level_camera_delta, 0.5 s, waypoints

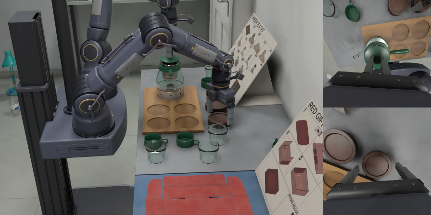R 193 837 1472, 0 100 0, 55 0 -84, 108. L 11 671 1706, 0 100 0, -21 0 -98, 20. Base. Camera 871, -2 48 88, 100 3 0

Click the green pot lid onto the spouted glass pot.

R499504500500500500500 L499518500500500500491 B500500500
